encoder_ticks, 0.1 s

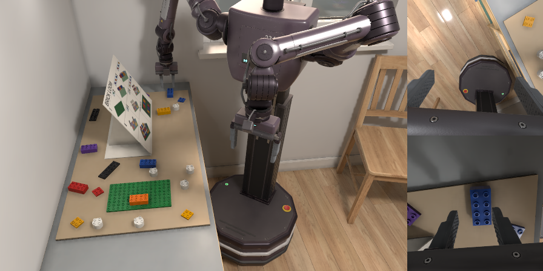R joints 34 134 -122 118 -9 8 33, -31 -535 866, 0 0 -100, -55 83 0, 46. L joints 131 25 -125 95 -72 35 154, 508 142 1114, 0 0 -100, 0 -100 0, 110. Torso joints 770. Base. Camera 1197 366 1730, -68 -38 -62, -49 87 0
2439,3570,655,3385,1947,2138,2426,46,3537,2336,628,3125,1226,2447,3795,110,770,0,0,2048

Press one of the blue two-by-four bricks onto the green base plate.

2439,3571,656,3387,1947,2135,2427,46,3537,2335,628,3126,1226,2447,3796,110,770,0,0,2048
